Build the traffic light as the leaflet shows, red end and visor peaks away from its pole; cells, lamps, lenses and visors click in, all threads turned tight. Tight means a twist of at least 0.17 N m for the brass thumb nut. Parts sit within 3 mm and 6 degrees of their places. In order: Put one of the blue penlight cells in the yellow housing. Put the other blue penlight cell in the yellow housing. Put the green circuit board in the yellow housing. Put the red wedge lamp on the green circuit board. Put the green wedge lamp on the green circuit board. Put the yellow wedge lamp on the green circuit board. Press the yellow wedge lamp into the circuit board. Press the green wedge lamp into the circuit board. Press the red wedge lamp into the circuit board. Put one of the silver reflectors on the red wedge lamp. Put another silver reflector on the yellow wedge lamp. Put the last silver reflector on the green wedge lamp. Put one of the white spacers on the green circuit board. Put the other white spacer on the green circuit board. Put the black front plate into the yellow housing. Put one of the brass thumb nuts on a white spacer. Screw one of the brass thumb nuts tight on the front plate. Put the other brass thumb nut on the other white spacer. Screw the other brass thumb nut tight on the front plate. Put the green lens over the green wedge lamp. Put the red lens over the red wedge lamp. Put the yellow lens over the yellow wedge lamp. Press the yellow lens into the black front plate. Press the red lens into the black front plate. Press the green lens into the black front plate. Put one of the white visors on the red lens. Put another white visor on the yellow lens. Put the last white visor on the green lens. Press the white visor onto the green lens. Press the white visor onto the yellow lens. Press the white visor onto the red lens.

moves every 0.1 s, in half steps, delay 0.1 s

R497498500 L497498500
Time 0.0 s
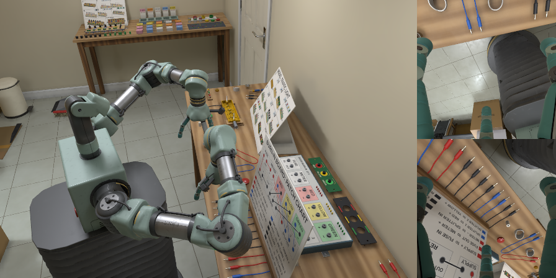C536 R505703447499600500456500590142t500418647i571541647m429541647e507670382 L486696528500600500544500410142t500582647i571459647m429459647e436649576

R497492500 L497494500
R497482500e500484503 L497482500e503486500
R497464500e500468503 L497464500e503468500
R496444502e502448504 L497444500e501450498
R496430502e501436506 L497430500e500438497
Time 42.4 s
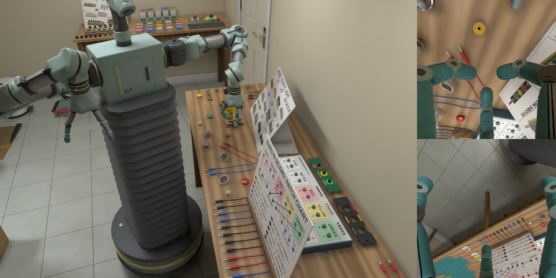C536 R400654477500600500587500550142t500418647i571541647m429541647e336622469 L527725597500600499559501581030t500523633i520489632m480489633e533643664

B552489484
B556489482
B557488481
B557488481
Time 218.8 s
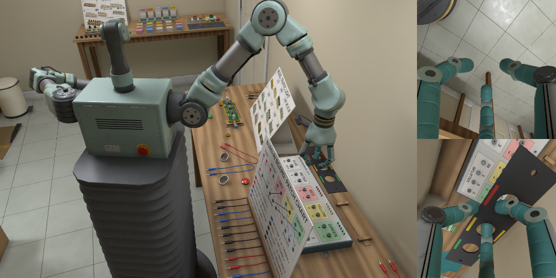C536 R582678460499600500599501514025t500480646i517510646m482511646e542569484 L377736605499600500401499514041t500529647i525486646m475486646e322649572

R436436488e517556677
R424422487e515564658
R411412484501498496500e511564630
R404404484e506554600
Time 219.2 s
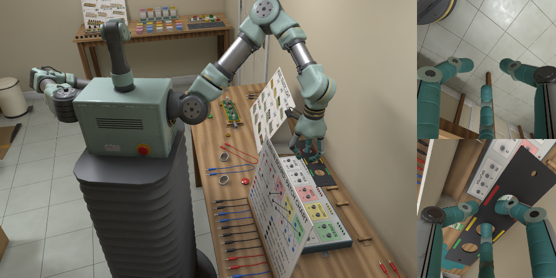C536 R572669459499600499599501513025t500480646i517510646m481511646e545575510 L377736605499600500401499514041t500529647i525486646m475486646e322649572

R401406484e502542572
R416434488e507536546
R435472490e519540527
R459498494e521534516
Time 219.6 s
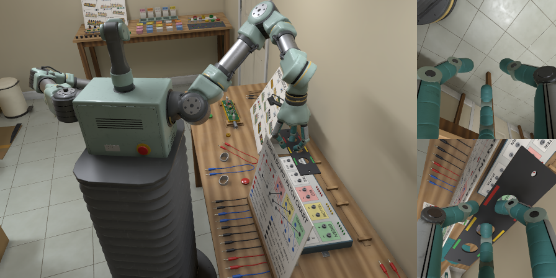C536 R558657457501600499599500514025t500480646i517510646m481511646e546582523 L377736605500600500401500514041t500529647i525486646m475486646e321649572

hold
R492504497
hold
hold
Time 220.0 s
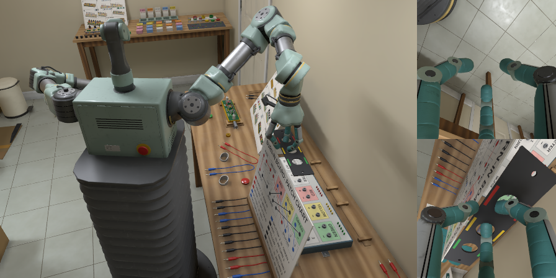C536 R555657457500600500599500514025t500480646i517510646m481511646e548586524 L377736605500600500401500514041t500529646i525486646m475486646e321649571

hold
hold
B502501500
B507502500
B514503500
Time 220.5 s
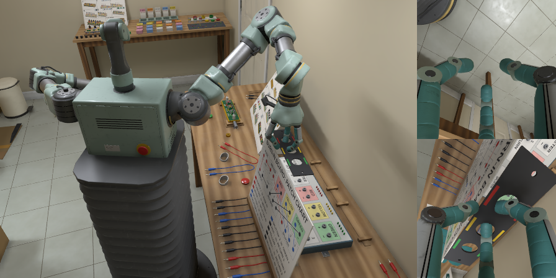C536 R554658457500600500599500514025t500480646i517510646m481511646e548587524 L377736605500600500401499514041t500529646i525486646m475486646e321649572

B521505500
B527507500
B532508500
B538509500
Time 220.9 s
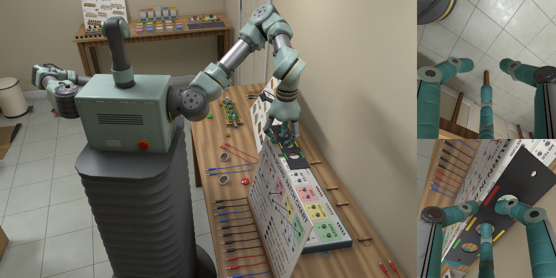C536 R553658466500600500599500514025t500480646i517510646m481511646e547587533 L376736614499600500401499514041t500529646i525486646m475486646e321649579

B543510500
B548512500
B551513501
Rm509497496 B555514501
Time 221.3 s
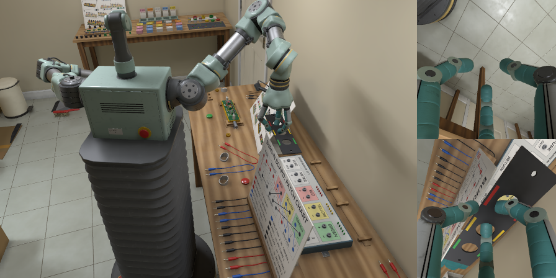C536 R551658484500600500599500514025t500480646i517510646m481511646e545587549 L374736632499600500401499514041t500529647i525486646m475486646e319649596

B558514501
B560515500
B562515500
B563515500
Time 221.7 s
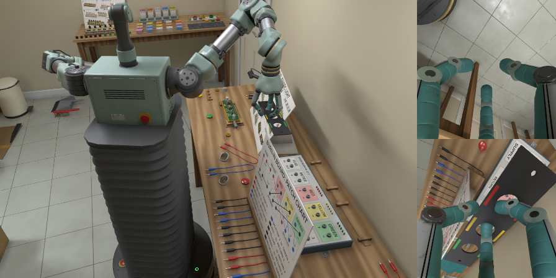C536 R548657508500600500599500515025t500480646i517510647m482511646e542587573 L370736656500600500401500514041t500529646i525486646m475486646e316649620

B563515500
B562516500
B561515500
B559515501
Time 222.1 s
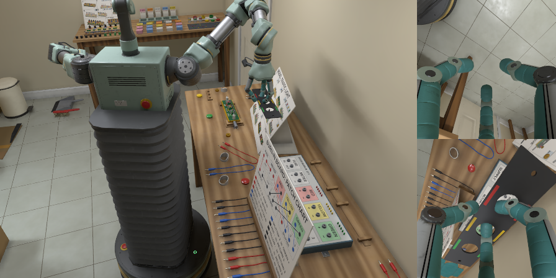C536 R545657534500600500599500515025t500480646i517510647m482511646e539587599 L367736682499600500401500514041t500529647i525486646m475486646e312649645

B556514501
B553513500
R499498494 B550512500
B545511500
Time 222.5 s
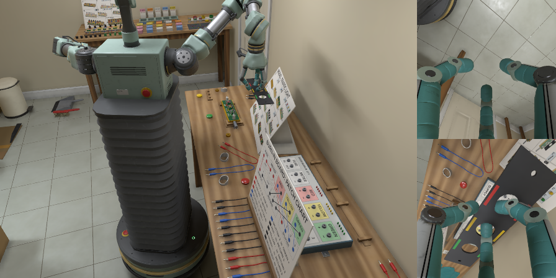C536 R542657557500600500599500515025t500480646i517510647m482511646e537586622 L364736705500600500401500514041t500529647i525486646m475486646e309649668

B540510500
B535509500
B530508500
B523506500
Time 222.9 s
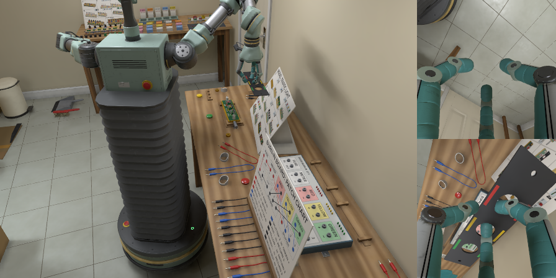C536 R540657573500600500599500515025t500480646i517510647m482511646e535586639 L362736721500600500401500514041t500529647i525486646m475486646e307649686

B517504500
B510502501
B505501500
hold
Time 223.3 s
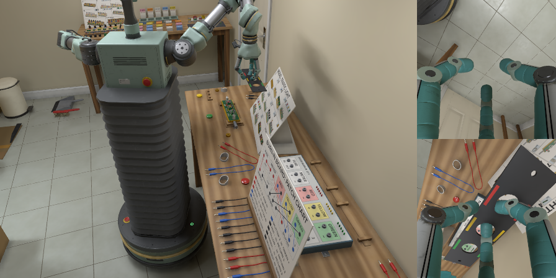C536 R540657580500600499599500515025t500480646i517510647m482511646e534586646 L361736727500600500401500514041t500529647i525486646m475486646e306649693

hold
hold
hold
R499500502
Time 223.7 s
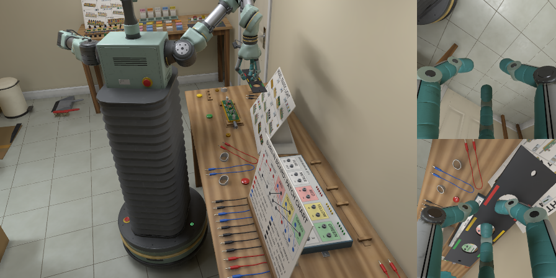C536 R540657579500600500599500515025t500480646i517510647m482511646e534586647 L362736727500600500401500514041t500529647i525486646m475486646e306649694

R498520499i490497496m509498497
R498544496
R498582496
R498610496
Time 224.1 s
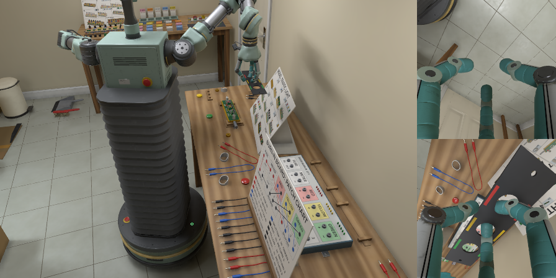C536 R540661580500600500599500515025t500480646i517510647m482511646e535588647 L361736727500600500401500514041t500529646i525486646m475486646e306649694

R500630497
R498634499
R497618498
R495594496e532544484
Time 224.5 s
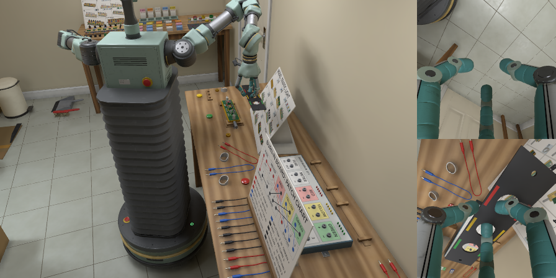C536 R540680580500600500599500515025t500480646i517510647m482511646e543598645 L362736727500600500401500514041t500529646i525486646m475486646e306649694

R495558496e517522488
hold
Rt500503499i490497496
hold
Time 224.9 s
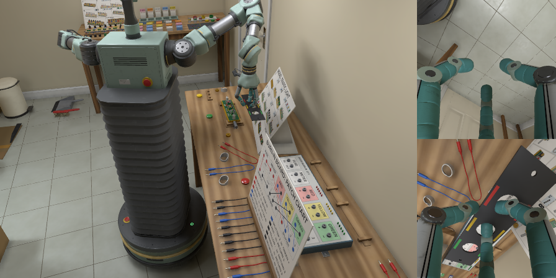C536 R540690579500600500599500515025t500480646i517510647m482511646e547603642 L362736727500600500401500514041t500529646i525486646m475486646e306649694

hold
hold
R505514494m509497497
R510532490e509506485
R519556485m509496496e518512471
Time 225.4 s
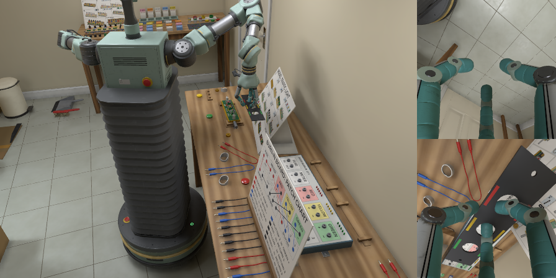C536 R540690579500600500599500515025t500480646i517510647m481511646e547603642 L362736727500600500401500514041t500529646i525486646m475486646e306649694

R526574482m510496496e525522458
R530586478e527522448
R531590479e529530446
R527580481501500498500
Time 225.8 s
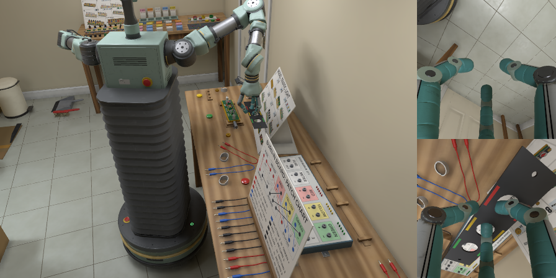C536 R543700577500600500599500515025t500480646i517511647m481511646e551606636 L362736727500600500401500514041t500529647i525486646m475486646e306649694

R522564484
R514540488
hold
hold
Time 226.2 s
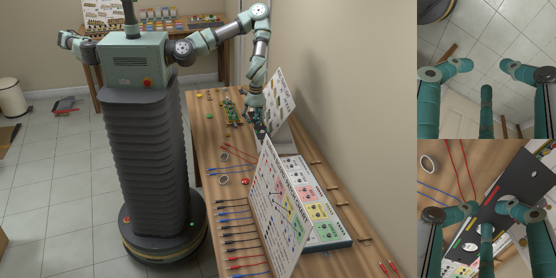C536 R547712575500600500599500515025t500480646i517511647m481511646e554611629 L362736727499600500401500514041t500529646i525486646m475486646e306649694

hold
hold
Ri491497496
Re496482492
Rm509497496e491462478
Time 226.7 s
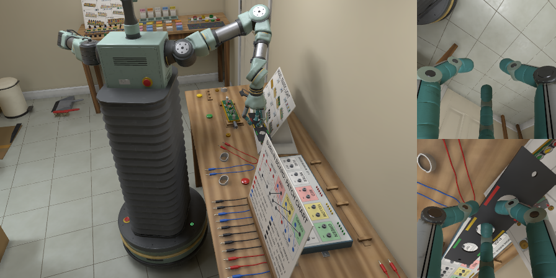C536 R548713574500600500599500515025t500480646i517511647m481511646e555611628 L362736727500600500401500514041t500529646i525486646m475486646e306649694

Re488448463
Re486446456
Re483444449
Re482444445
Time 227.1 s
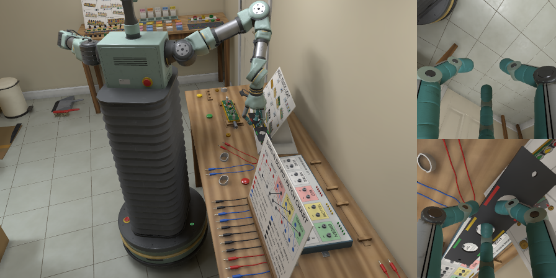C536 R548713574500600500599500515025t500480646i517510646m481511646e554606624 L362736727499600500401500514041t500529646i525486646m475486646e306649694

R498498499e480446441
Re478448440
Re476452436
Re474454435
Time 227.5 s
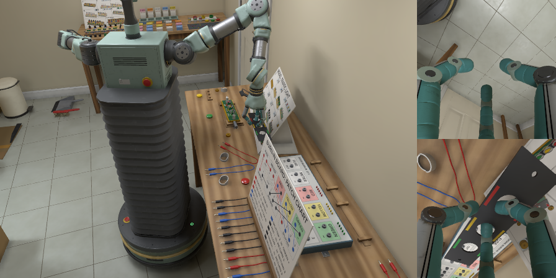C536 R548713574500600500599500515025t500480646i517510646m481511646e551598615 L362736727500600500401500514041t500529646i525486646m475486646e306649694

Re474458432
Re472462431
Re472466431
Re472470431
